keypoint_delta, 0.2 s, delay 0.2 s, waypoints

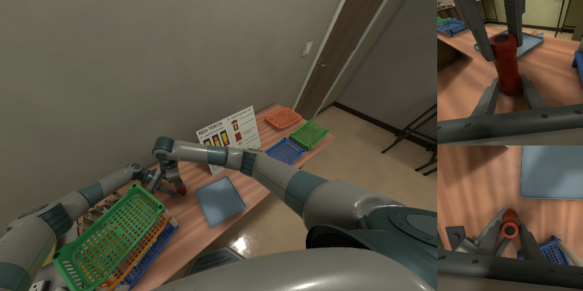R -197 665 341, 0 100 -1, 34 -1 -94, 41. L -200 756 340, 87 47 -18, -20 0 -98, 48. Base. Camera 775, 0 75 66, 100 0 0

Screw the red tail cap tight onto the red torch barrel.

R500501500499501509499501492 L501499497501503497500501522 B500500500
